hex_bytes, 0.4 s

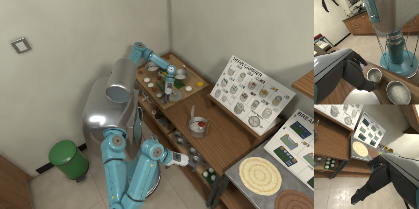R 28 895 389, 0 100 0, 100 0 -5, 96, tips 15 -12 123, 21 106 124, 4 106 125. L -38 1132 1042, -28 96 -1, -5 0 100, 41, tips 15 -9 125, 15 -85 126, 6 -44 74. Base. Camera 1947, -6 75 65, 100 9 0

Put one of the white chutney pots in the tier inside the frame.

8008008008008008000008008008008008008008008008007BC7FB9398008008008DA800800800800800800800800800800800800
